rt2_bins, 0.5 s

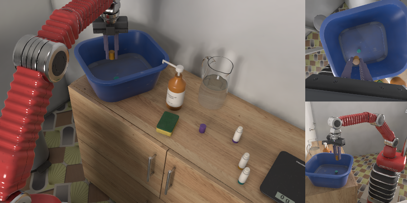R 645 -308 179, 0 0 -100, 0 -100 0, 24. Camera -373 -304 931, 70 -13 -71, -12 -99 6

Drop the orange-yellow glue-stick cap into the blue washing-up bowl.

0 152 150 59 130 127 128 255
